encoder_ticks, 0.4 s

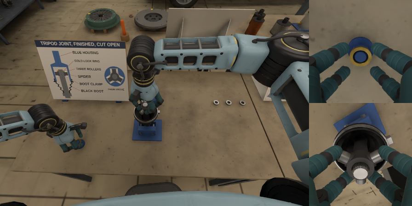R joints 91 18 -94 100 -89 85 26, 409 6 218, -2 1 -100, -57 -82 0, 44, tips 19 -30 131, 19 30 131, -19 16 131, -19 -16 131. L joints 86 73 -123 115 -109 57 -121, 361 324 44, 0 0 -100, -98 -19 0, 27, tips 19 21 131, 19 -22 131, -19 -22 132, -19 22 132. Torso joints 752. Base. Head -4 56. Camera 125 -4 660, 55 -4 -83, -8 -100 0
3082,2254,973,3185,1039,3015,2345,44,19,-30,131,19,30,131,-19,16,131,-19,-16,131,3023,2881,646,3358,804,2697,671,27,19,21,131,19,-22,131,-19,-22,132,-19,22,132,752,0,0,2048,1997,2686

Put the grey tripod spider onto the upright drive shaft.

3081,2255,972,3186,1037,3013,2346,29,19,-24,130,19,18,128,-19,4,126,-19,-2,126,3009,2870,643,3345,797,2681,676,17,19,16,131,19,-15,130,-19,-15,130,-19,14,130,753,0,0,2048,1997,2686
